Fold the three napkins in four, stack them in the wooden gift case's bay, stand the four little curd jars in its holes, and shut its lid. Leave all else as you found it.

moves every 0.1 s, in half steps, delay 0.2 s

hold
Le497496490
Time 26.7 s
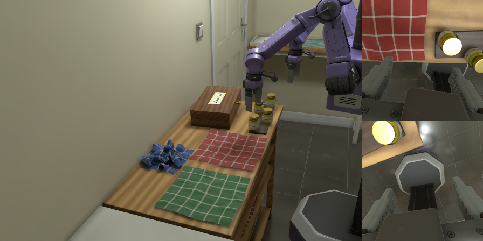C526 R635673691500600500554500584094e700581730 L569673614500600500554500584094e640572613

Le493490474
Le489486460
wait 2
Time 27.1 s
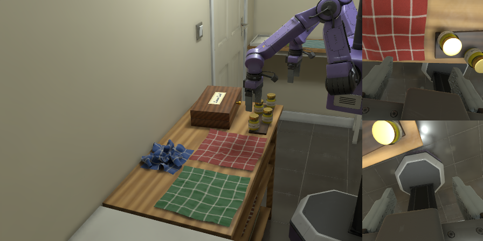C526 R635673691500600500554500584094e700581730 L569673614500600500554500584094e639571610

hold
hold
hold
hold
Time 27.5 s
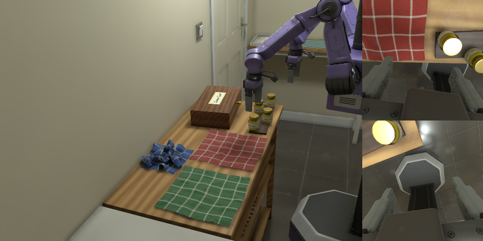C526 R635673691500600500554500584094e700581730 L569673614500600500554500584094e638570608

hold
B500500502
B500500507
B500500514
B500500522
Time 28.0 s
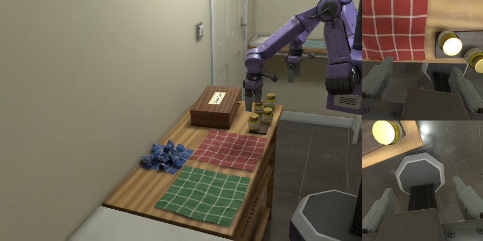C526 R635673690500600500553500585094e699581730 L569673613500600500553500585094e638570608

L501500497 B500500528
B500500534
R499500498 L501500497 B500500540
B500500547
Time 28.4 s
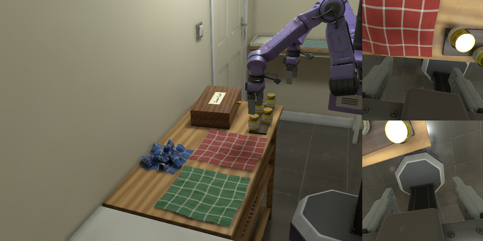C526 R630673685500600500546500589094e691581730 L571673603500600500546500589094e640570603

B500500552
B500500557
B500500562
B500500567
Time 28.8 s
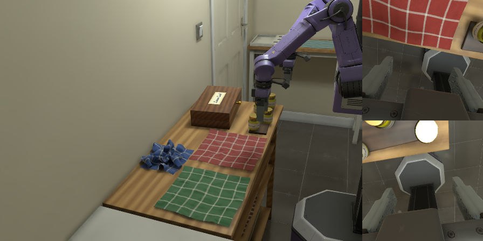C526 R622673674500600500533500595094e675581727 L576673584500600500533500595094e644570594

B500500571
L501500497 B500500575
B500500578
B500500581
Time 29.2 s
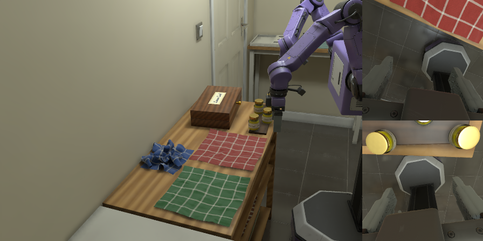C526 R614673657500600500512500599094e655581720 L587673560500600500512500599094e652570584

R501498497 B500500583
B500500585
B500500586
R500500500 B500500587
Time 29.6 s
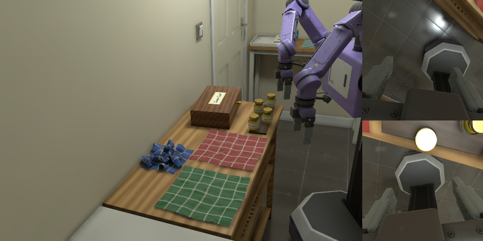C526 R609673639500600500491500600094e639581711 L604673537500600500491500600094e661570576

B500500587
B500500587
B500500586
B500500585
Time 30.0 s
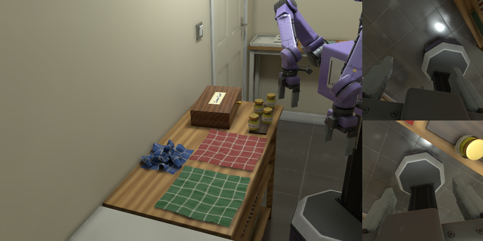C526 R609673613500600500463500593094e615581688 L633673514500600500463500593094e678570567

B500500583
B500500581
B500500578
B500500574
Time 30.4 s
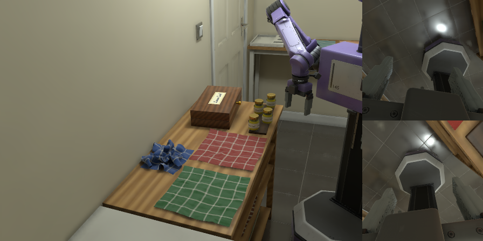C526 R615673592500600500442500581094e603581666 L663673502500600500442500581094e694570564

B500500570
B500500565
B500500561
B500500556
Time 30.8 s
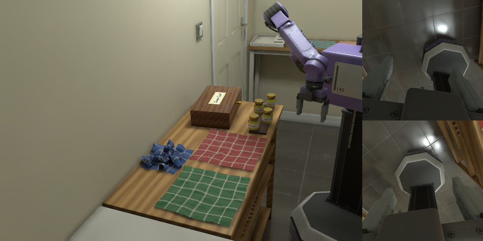C526 R625673575500600500426500567094e597581645 L690673497500600500426500567094e707570564

L498498501 B500500550
R499500503 B500500544
B500500538
L498500501 B500500533
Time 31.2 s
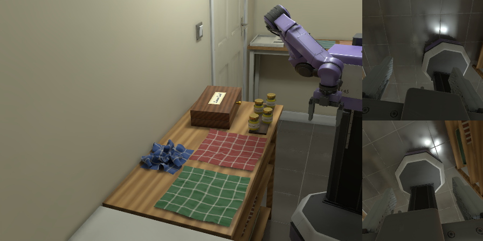C526 R633673565500600500417500555094e595581630 L709673498500600500417500555094e716570566

B500500526
B500500519
L498500501 B500500512
R498500501 B500500506
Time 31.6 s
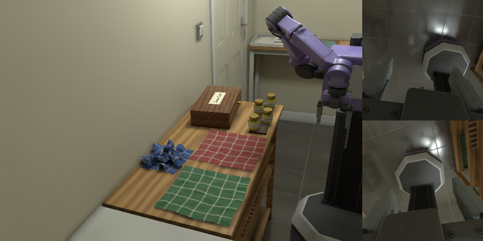C526 R638673560500600500412500548094e595581621 L719673499500600500412500548094e721570568

hold
hold
hold
L499500498
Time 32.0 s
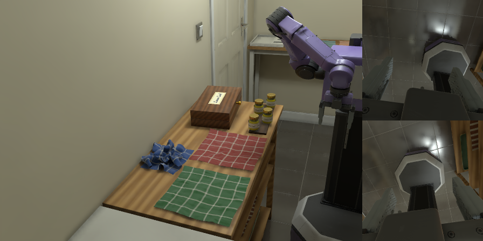C526 R639673559500600500412500547094e595581620 L721673499500600500412500547094e721570568

hold
hold
hold
hold
B504500500
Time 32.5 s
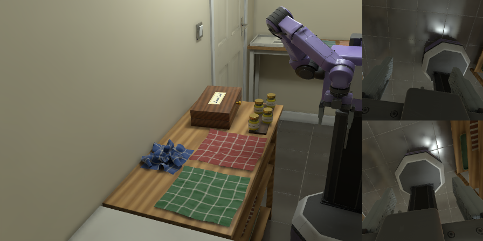C526 R639673559500600500412500547094e595581621 L720673499500600500412500547094e721570568

B512500500
B522500500
B532500500
B541500500
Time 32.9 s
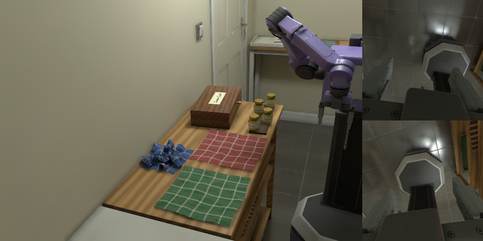C526 R637672556500600500412500547094e593581617 L719672496500600500412500547094e719570564

B549500501
B556500501
B561500501
B566500500
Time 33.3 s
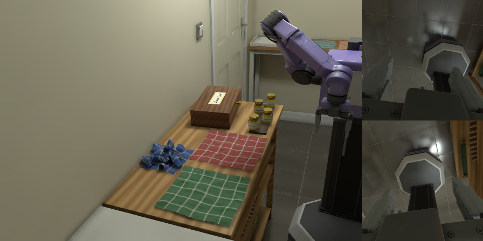C526 R627672538500600500412500547094e583581599 L709673478500600500412500547094e710570547

B569500500
B570500500
B570500500
B569500500
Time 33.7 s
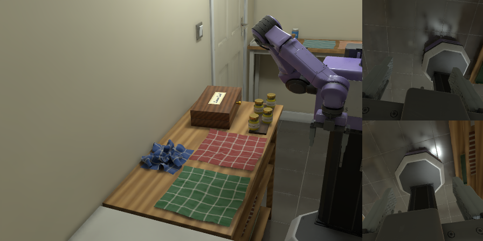C526 R614673512500600500412500547094e570581573 L695673452500600500412500547094e696570521

B566500501
B561500501
B554500500
B547500500
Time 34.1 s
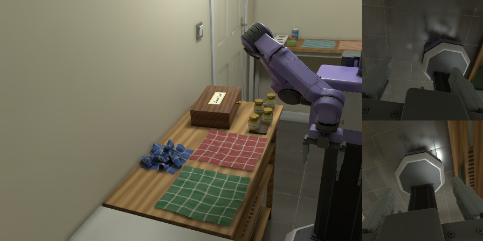C526 R600673487500600500412500547094e557581548 L682673427500600500412500547094e683570497

B539500500
B531500500
B521500500
B511500500
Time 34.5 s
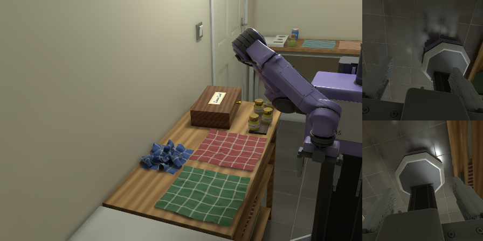C526 R592673472500600500412500547094e549581533 L674673412500600500412500547094e675570481

B503500498
B500500493
B499500485
B500500477
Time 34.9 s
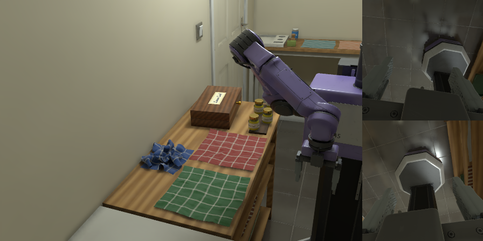C526 R591673470500600500412500548094e547581531 L672673410500600500412500548094e673570479

B500500470
L497500499 B500500463
R499500503 B500500456
L499498503 B500500450
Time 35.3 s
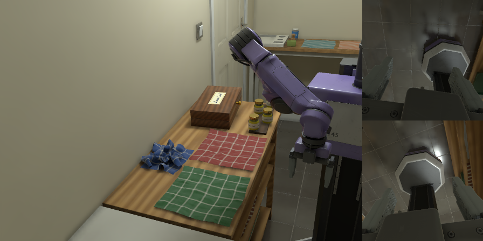C526 R585673475500600500416500555094e547581540 L661673408500600500416500555094e668570477

B500500444
B500500439
L498500501 B500500433
L498500501 B500500429
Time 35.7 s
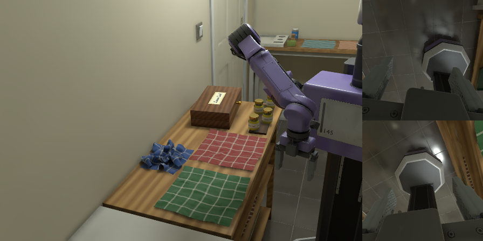C526 R576673487500600500426500568094e549581557 L640673408500600500426500568094e658570475

B500500425
B500500422
B500500419
B500500416
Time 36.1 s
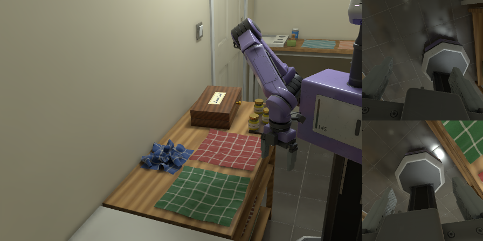C526 R568673501500600500440500580094e553581573 L616673412500600500440500580094e648570475

R499500503 B500500414
B500500414
B500500414
B500500414
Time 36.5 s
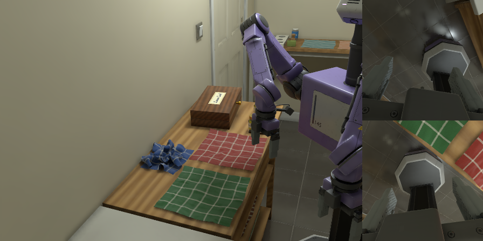C526 R561673526500600500465500594094e569581601 L583673427500600500465500594094e629570478

L500500500 B500500415
B500500417
B500500419
B500500422
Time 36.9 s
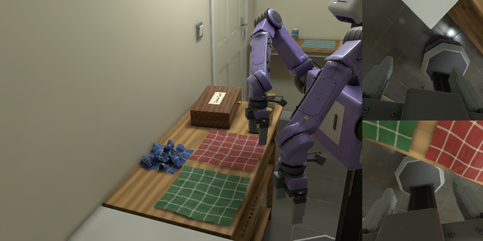C526 R561673548500600500489500599094e587581619 L557673447500600500489500599094e615570485

B500500426
B500500431
R501498497 B500500435
B500500440
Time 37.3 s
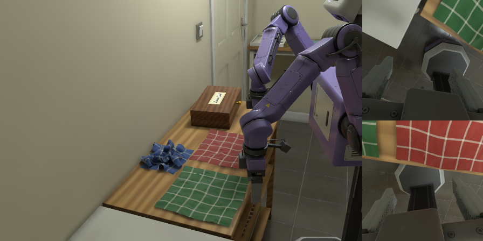C526 R566673568500600500511500599094e607581631 L540673470500600500511500599094e605570494

B500500446
L501500497 B500500453
B500500459
R499500498 B500500466
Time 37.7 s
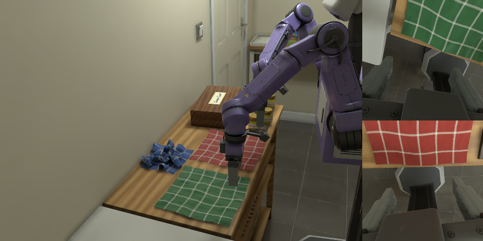C526 R572673581500600500527500596094e623581637 L530673489500600500527500596094e598570502

B500500473
B500500480
B500500488
R499500498 L501500497 B501500495
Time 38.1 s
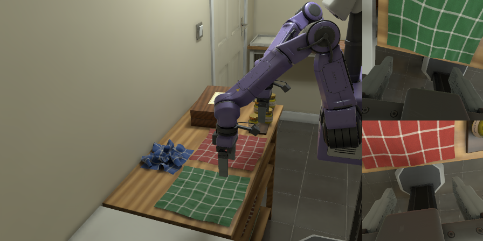C526 R576673587500600500535500594094e631581638 L527673499500600500535500594094e595570507

B510500499
B524500500
B538500500
B542500500
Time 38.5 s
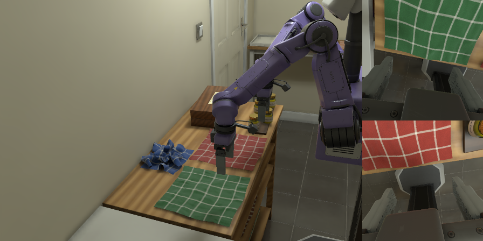C526 R573672589499600500536500593094e628580640 L524672501499600500536500593094e591570509

B537500500
B522500500
hold
L515492494
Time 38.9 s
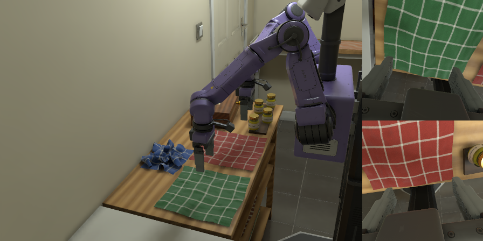C526 R557673595501600500536500593094e614581646 L507674507501600500536500593094e577570514

hold
hold
hold
hold
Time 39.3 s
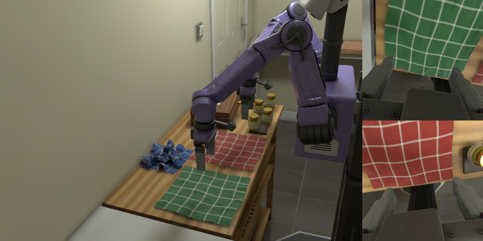C526 R560672594500600500536500593094e614580645 L510672506500600500536500593094e578570514

hold
hold
hold
hold
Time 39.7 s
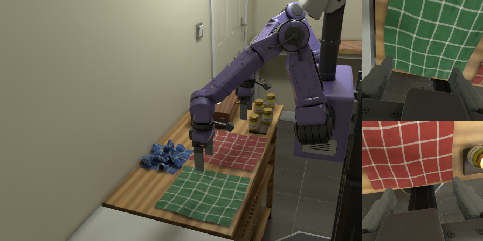C526 R559673595500600500536500593094e614581645 L509673506500600500536500593094e578570514

hold
hold
hold
R502500512501500502500
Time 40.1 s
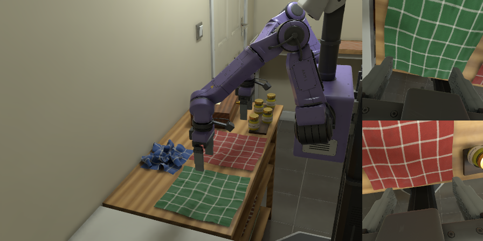C526 R558673595500600500536500593094e614581645 L509673506500600500536500593094e578570514

R505502529503500505494
R509504550503498510500
R514504570505498513496
R518506586504498516500e569526562
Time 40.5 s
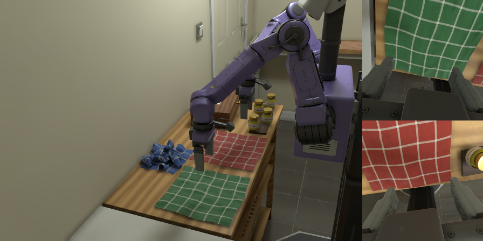C526 R559673597499600501536500593088e615581646 L509673506500600500536500593094e578570514

R519506597507498517495e578550583
R520508603508498518500e583578600
R520508606508498518495e589604606
R519508608508498518500e594626603
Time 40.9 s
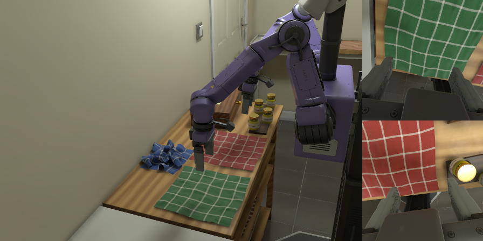C526 R562674612489599504535501594079e629587659 L509673506500600500536500593094e578570514

R519508608508498518495e597648593
R521508607509498520500e602670576
R521508607509500520496e604686556
R519508608509500520500e598694533
